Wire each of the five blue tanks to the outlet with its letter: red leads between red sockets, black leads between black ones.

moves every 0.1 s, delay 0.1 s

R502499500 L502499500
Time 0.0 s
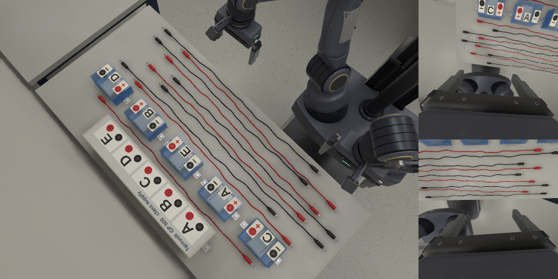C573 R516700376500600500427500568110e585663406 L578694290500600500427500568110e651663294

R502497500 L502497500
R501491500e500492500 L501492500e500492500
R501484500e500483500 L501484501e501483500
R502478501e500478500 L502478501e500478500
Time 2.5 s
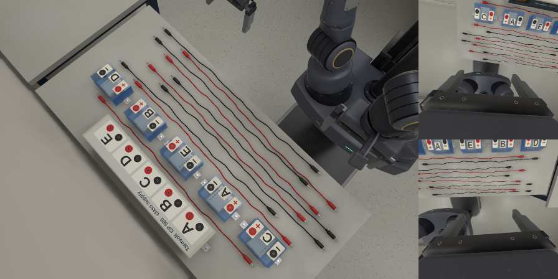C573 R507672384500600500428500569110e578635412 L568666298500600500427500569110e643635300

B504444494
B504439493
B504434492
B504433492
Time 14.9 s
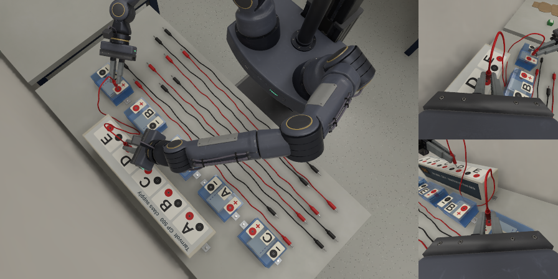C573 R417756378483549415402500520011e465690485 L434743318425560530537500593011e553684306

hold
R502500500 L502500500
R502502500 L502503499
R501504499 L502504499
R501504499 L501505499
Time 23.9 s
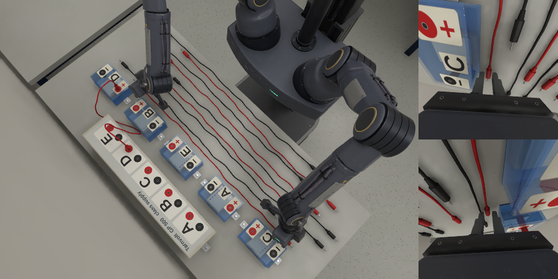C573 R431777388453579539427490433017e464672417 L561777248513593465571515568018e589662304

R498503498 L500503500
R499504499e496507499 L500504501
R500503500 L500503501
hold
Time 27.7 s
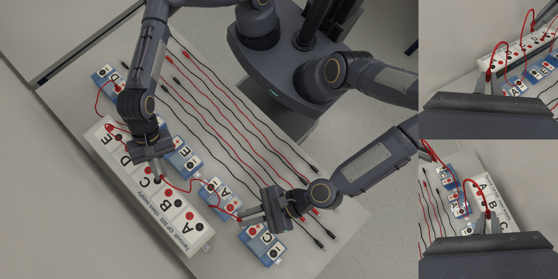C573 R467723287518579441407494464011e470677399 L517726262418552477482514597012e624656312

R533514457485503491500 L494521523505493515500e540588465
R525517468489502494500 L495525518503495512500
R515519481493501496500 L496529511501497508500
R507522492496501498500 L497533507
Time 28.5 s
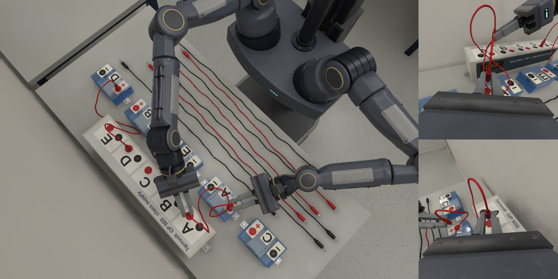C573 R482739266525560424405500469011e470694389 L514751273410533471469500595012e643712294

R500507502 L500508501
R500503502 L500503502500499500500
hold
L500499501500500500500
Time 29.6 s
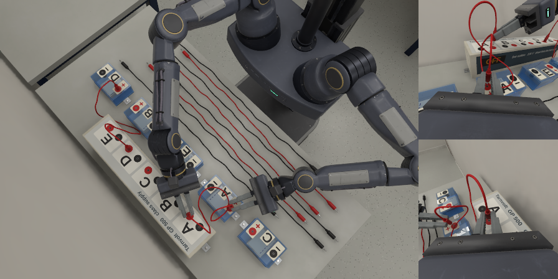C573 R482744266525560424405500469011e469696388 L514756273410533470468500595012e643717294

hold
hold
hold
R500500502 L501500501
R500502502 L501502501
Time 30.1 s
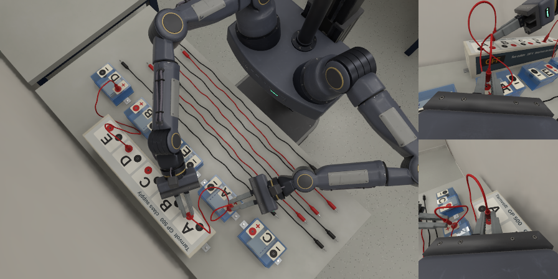C573 R482744266525560424405500469011e469696388 L514756273410533470468500595012e642717294

R500504501 L500504501
R500505501 L500505501
R500504502 L500505501
R500504502 L500505501
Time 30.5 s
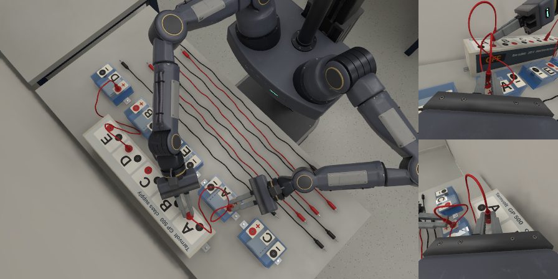C573 R482746266525560424405500469011e469697388 L514759273410533470468500595012e643719294

R500505502 L500505501
R500506502500499500500 L500505501
R500506502 L500505501
R500508501 L500506501
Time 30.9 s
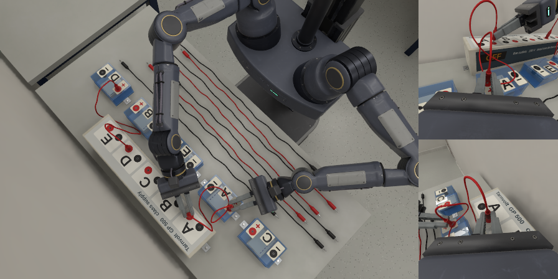C573 R482747266525559423405500468011e468698388 L514761273410533470469500595012e643722295

R500509501 L500507501
R500508501 L500507501
R500511502 L499508501
R500499501500500500500 L500499501500500500500
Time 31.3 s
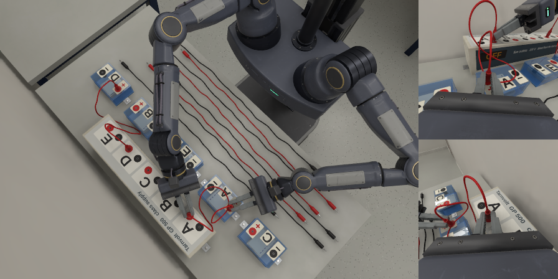C573 R482748266525558423405500469011e468700388 L514762273410532470468501595012e643725295

R500499501502500500500 L500499501501500499500
hold
hold
hold
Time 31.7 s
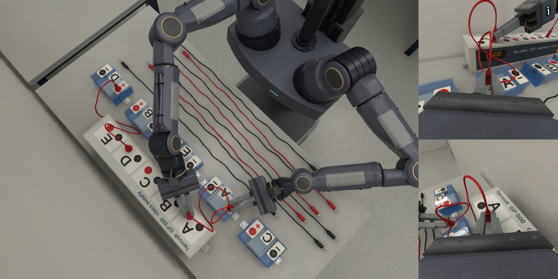C573 R482748266525559424405500469011e469699388 L514762273410533470469500595012e643724295

hold
R500511503501500501500 L500506501501500498500
R500521503503500501500 L500512502501500497500
R500524503 L500513502
L500512501
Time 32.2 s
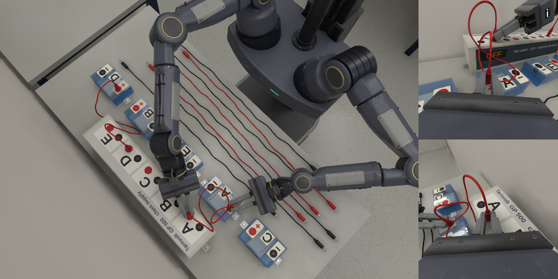C573 R482750266525559423405500469011e469700388 L514763273410533470468501595012e642724295

hold
hold
R500508503504499501500 L500505501502500498500
R500499502503499501510 L500502501501500499510
R500497502 L500501501
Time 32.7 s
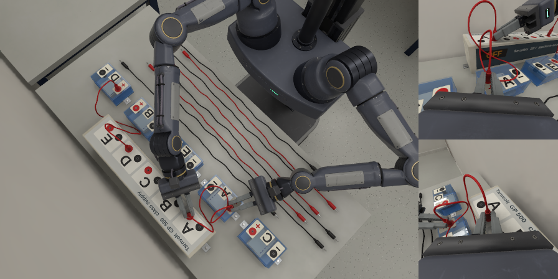C573 R482750266525558423405500469011e468701388 L514763273410532470468500595011e643725295

R499497502501500500500
hold
hold
R501498502
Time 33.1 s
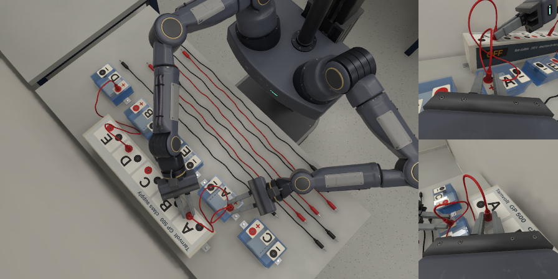C573 R482750266525560424405500469021e469700388 L514764273411533470468500595021e643725295

R501498502 L500498502
R501492501 L502496502
R500484501 L506492503
R501473502 L512485505
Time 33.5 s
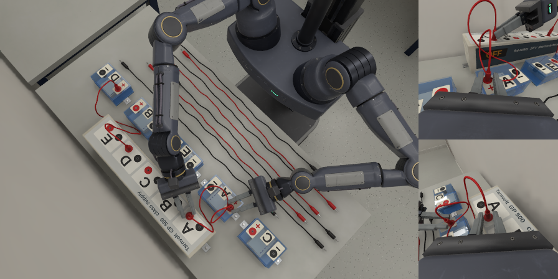C573 R482748266525560424405500469021e469698388 L514763273411533470468500595021e643723295

R503464504 L516479506
R509462510 L518473507500501500500
R512466518501500501500 L519470508499501498500
R510475526503499502500 L516469508498503492500
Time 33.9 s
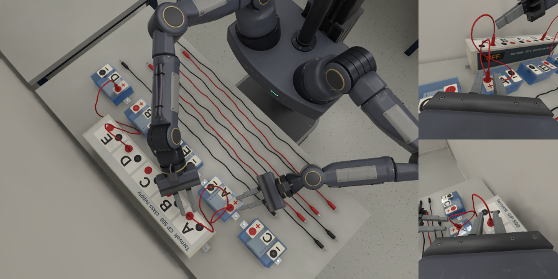C573 R484734268525560424405500469021e470689391 L521754275411534470469500595021e649713298

R505485530505499503500 L511473507497505487500
R497492531507499504500 L507479506496506483500
R491496529508498505500 L504485505495506480500
R489496526508497505500 L503486503494506480500
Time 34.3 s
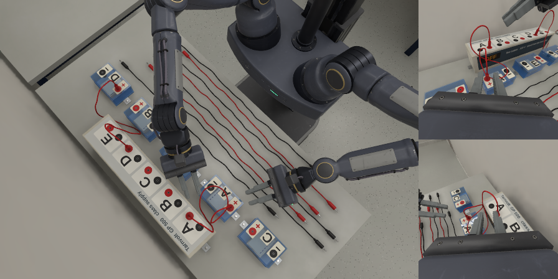C573 R486727280523566429405498468021e470677399 L527743278416548474476509597021e644678305

R490497523507498504500e497494511 L503486502495506483500
R491498520506499504500e498495510 L504488501496505485500
R491497520506499504500 L504488501496505485500
R491497521506498504500 L504488502496505485500
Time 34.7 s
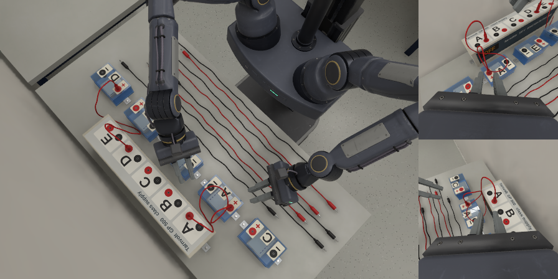C573 R481726290520575437407495465021e469672405 L528738278429567477488521597021e623648321

R491497521506498504500 L505488502495505484500e480483520
R489497521506499504500 L505488501495505484500e488490514
R487497526508498505500 L506486501495506480500e488493511
R485497533510498506500 L507483502494507476500
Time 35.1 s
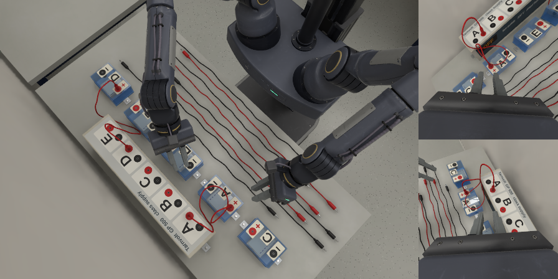C573 R477725298517581444408493462021e470668409 L529732279445580477502529596021e613640331

R482498539511498508500 L508486501493507477500
R479501543513497509500 L507491501494507479500
R476506550515496510500 L506499502495506481500
R473510556517496511500 L506506502495505484500
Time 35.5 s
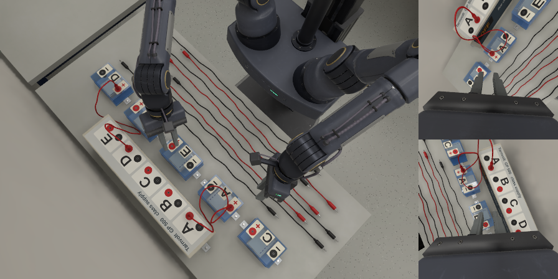C573 R469724315509591459410489457021e471662416 L533727279471592474523533592021e609638333

R472510558518496511500 L506509503496504486500
R470510560519496511500e503491517 L506510503496504487500
R470511561519496512500e503492516 L505511503496504487500
R470511560519496512500e504492515 L506511503497504487500
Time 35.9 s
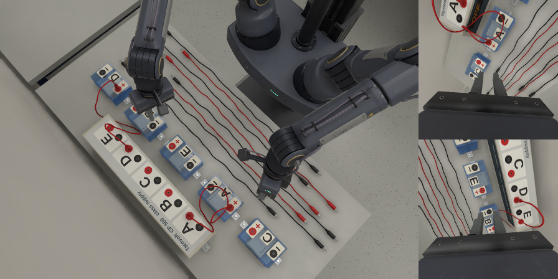C573 R456729340495599485415487449021e473657425 L535730280491595469536532587021e603639330

R470510559518496512500e505493513 L506511502497505486500
R471511559518496512500e504494512 L507512502496505484500
R471513558518496512500 L507514502495506481500
R472514554518496511500 L507516501494507479500
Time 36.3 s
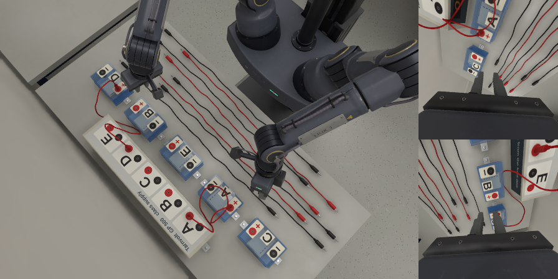C573 R443734366477597511421488440021e475653432 L538736280510593464549527583021e594641327

R473517554518496511500 L507518501494508477500
R474518553517496511500 L507519501493508476500
R478520545514497510500 L507520500494507479500
R482523536511498508500 L506523500495505483500
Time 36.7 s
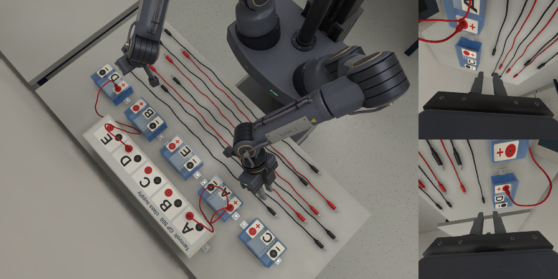C573 R431741390460585534427492433021e476652435 L540743281535581453566514574021e578646324

R488528524508498505500e486514494 L505529499497503489500
R493533513504499503500e483518492 L504534498499502495500
R497535506 L505535497
R498533503 L505534498500500500500
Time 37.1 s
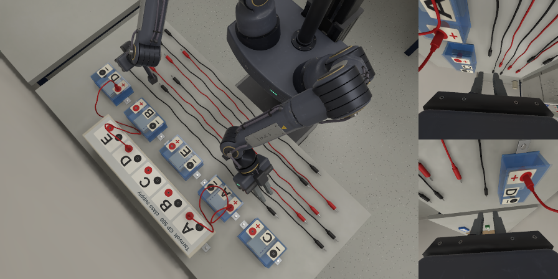C573 R424754401452577543429495430021e471658433 L542756280546571447572505569021e565655321

R499525502500500500500 L503526498
R500516502 L501516499
R501507501 L502507500
R501502500
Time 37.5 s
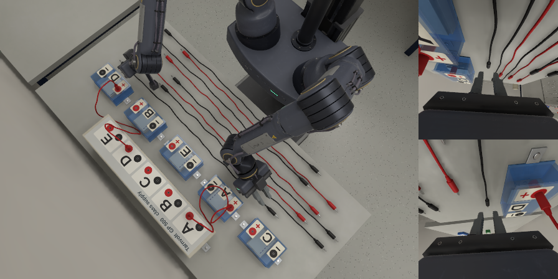C573 R423765402452576543429495430021e466663429 L543768279547571447572505569021e559661318

hold
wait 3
R501499500
R501499499 L501500499
hold
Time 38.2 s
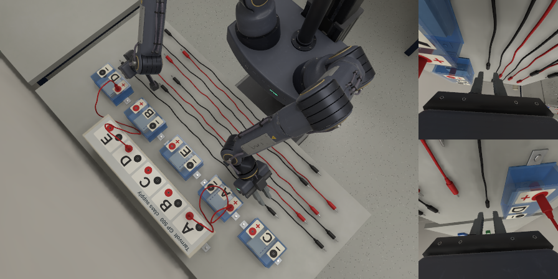C573 R423766402452577543429495430021e466664429 L543768279546571447572505569021e559661318

hold
hold
R499503503 L504502497
R496507506 L507505493501499499500
R492512510500501500500 L510509488502499498500
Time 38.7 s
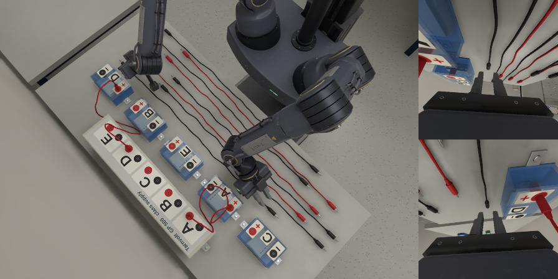C573 R423767402452577543429495430021e466664428 L544769278546571447572505569021e559662317

R490515511 L513512486502499498500
R491516510500501500500 L513512487502499498500
R493513508 L509511490
R496512505 L506511494
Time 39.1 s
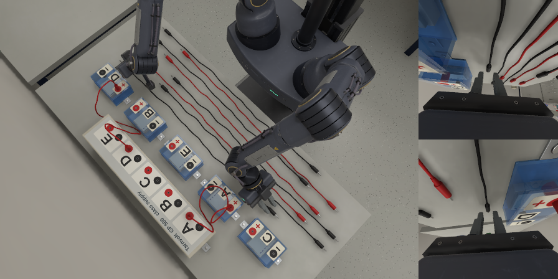C573 R419773406453577544428495431021e463668429 L549774272550571450571501571021e560665313

R498511503 L504510497500500500500
R499507502 L502507499
R500505501 L502506499
R500502500
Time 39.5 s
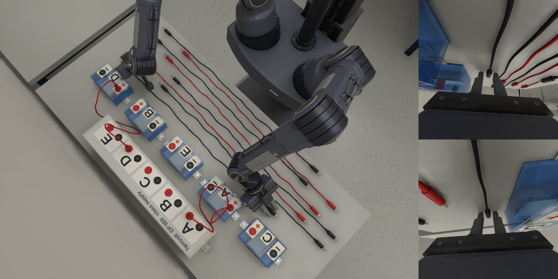C573 R417778408453576544428495431021e461671428 L550778270550571450571500571021e559668311

hold
hold
R501500501500500500479 L501500500500500500479
hold
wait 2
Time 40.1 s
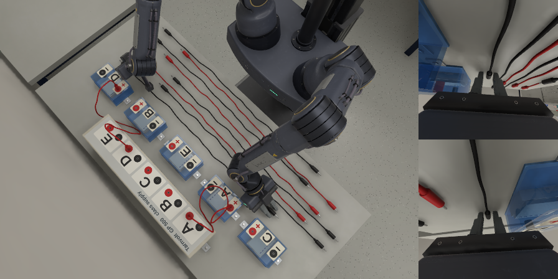C573 R417779408453576544428495431020e461672428 L550779270550571450571500571022e558669311

hold
hold
hold
L501500501
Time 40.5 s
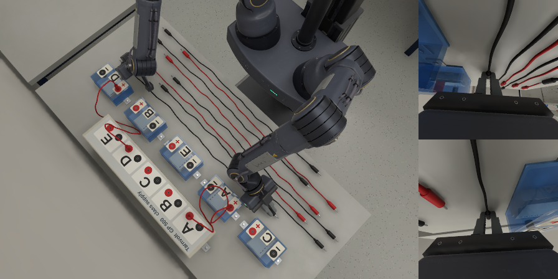C573 R417779408453576544428495431011e461672428 L550779270550571450571500571009e558669311

hold
hold
hold
L501500500500500500507
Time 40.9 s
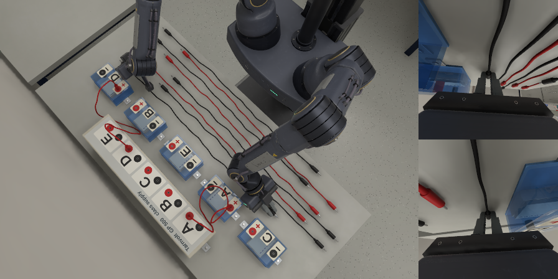C573 R417779408453576544428495431011e461672428 L550779270550571450571500571010e558669311

hold
hold
hold
hold
L500500500
